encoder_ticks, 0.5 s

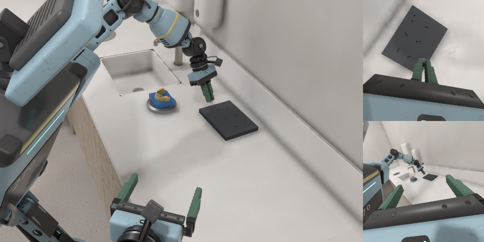R joints 76 38 -15 104 -59 72 -36, 489 -151 401, 3 100 -7, 100 -3 1, 110. L joints -5 117 -19 79 -9 38 -81, 464 627 90, 41 -22 -88, -49 -87 -1, 8. Torso joints 415. Base. Camera 604 -612 917, -16 78 -61, 97 23 5
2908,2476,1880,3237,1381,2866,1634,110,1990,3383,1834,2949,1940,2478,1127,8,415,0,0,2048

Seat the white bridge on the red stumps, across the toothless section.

2909,2476,1880,3237,1380,2866,1635,110,2232,3501,1561,3174,2014,2317,1271,0,414,0,0,2048
